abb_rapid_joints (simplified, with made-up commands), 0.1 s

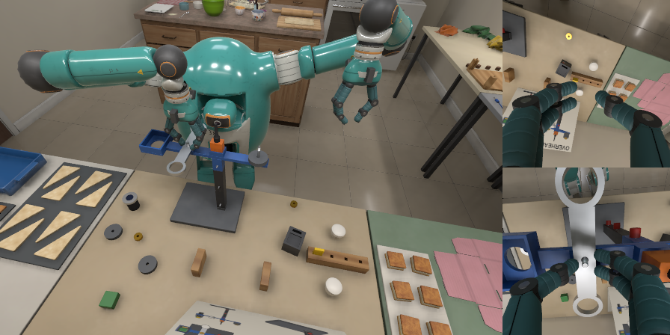R joints 107 59 -65 122 116 -94 15, 311 -97 320, -1 2 -100, 27 96 2, 19, tips 0 -18 143, 12 18 146, -12 17 145. L joints 119 102 -74 116 116 -103 -46, 338 347 423, 20 1 -98, 0 100 1, 23, tips 0 20 145, 12 -20 147, -12 -20 146. Torso joints 486. Base. Camera 870 26 805, -68 8 -73, 7 100 4
T_ROB_R: MoveAbsJ [107.5,59.4,-65.0,122.5,116.2,-93.7,15.2], v10, fine, tool0;
T_ROB_R: g_MoveTo 18.6;
T_ROB_R: Set_thumb [0.0,-18.1,143.4];
T_ROB_R: Set_index [11.5,17.7,145.6];
T_ROB_R: Set_middle [-11.5,17.5,145.2];
T_ROB_L: MoveAbsJ [118.9,101.6,-73.6,116.1,116.4,-103.1,-45.9], v10, fine, tool0;
T_ROB_L: g_MoveTo 22.8;
T_ROB_L: Set_thumb [0.0,20.3,145.2];
T_ROB_L: Set_index [11.5,-19.6,146.8];
T_ROB_L: Set_middle [-11.5,-19.7,146.4];
Set_torso [486.3];
Set_base [0.0,0.0,0.0];

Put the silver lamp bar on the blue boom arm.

T_ROB_R: g_MoveTo 39.0;
T_ROB_R: Set_thumb [0.0,-28.3,145.7];
T_ROB_R: Set_index [11.5,27.0,146.8];
T_ROB_R: Set_middle [-11.5,27.1,146.5];
T_ROB_L: Set_thumb [0.0,19.8,145.2];
T_ROB_L: Set_index [11.5,-20.2,146.6];
T_ROB_L: Set_middle [-11.5,-19.7,146.3];
Set_base [0.0,0.1,0.0];
